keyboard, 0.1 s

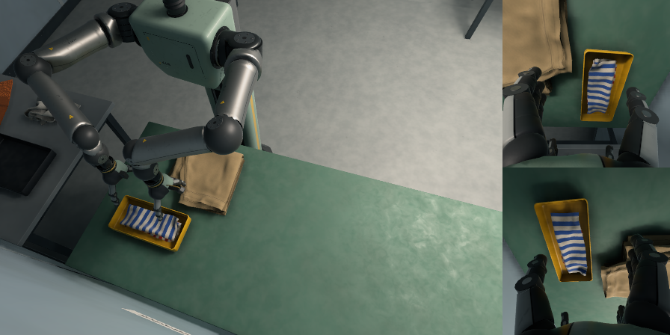R -585 1081 523, -2 100 -3, 34 3 94, 126, tips 0 -73 145, 23 73 147, 0 74 147, -23 74 147. L -410 1083 462, -1 100 -3, -34 -3 -94, 126, tips 0 75 145, 23 -74 146, 0 -73 147, -23 -74 146. Base. Camera 1280, -9 88 47, 100 10 0

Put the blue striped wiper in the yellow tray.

R> d4 r4 w4 L> d5 r6 w4
